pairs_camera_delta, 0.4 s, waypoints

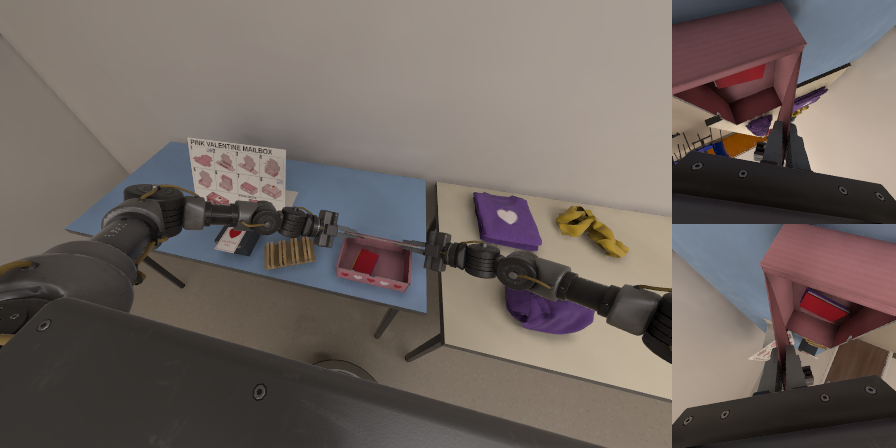R 228 67 725, -71 -13 69, -18 98 0, 7. L 53 32 751, 87 18 45, 20 -98 -1, 7. Base. Camera 773, 0 -61 -79

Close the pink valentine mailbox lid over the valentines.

R: position x=-6 y=+34 z=+6 rotation rx=+18.0 ry=+3.1 rz=-2.0 grip=-7 | L: position x=-5 y=+33 z=+6 rotation rx=+17.9 ry=+3.9 rz=-3.4 grip=-6 | base forward=+0 left=+0 turn_left=+0.0
